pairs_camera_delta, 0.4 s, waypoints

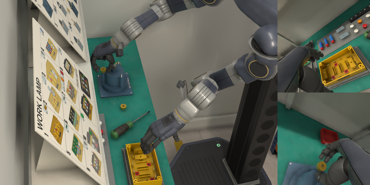R -146 -96 1889, -3 71 70, -99 -13 10, 30, tips 14 24 124, 24 69 125, 6 69 125, -10 40 66, -21 39 59. L 72 167 1552, -3 71 70, 96 -17 21, 96, tips 15 12 123, 21 -106 124, 4 -106 125, -13 -107 122, -28 -104 102. Base. Camera 2146, 3 -71 -70

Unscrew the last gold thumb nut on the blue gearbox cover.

R: position x=+0 y=-1 z=-1 rotation rx=+0.0 ry=-1.0 rz=-1.1 grip=-10 thumb thumb_x=+1 thumb_y=+4 thumb_z=+1 index index_x=+0 index_y=-7 index_z=+0 middle middle_x=+0 middle_y=-5 middle_z=+0 ring ring_x=+0 ring_y=+0 ring_z=+0 little little_x=+0 little_y=+0 little_z=+0 | L: position x=+0 y=+0 z=+0 rotation rx=-0.1 ry=+0.0 rz=+0.0 | base forward=+0 left=+0 turn_left=+0.0
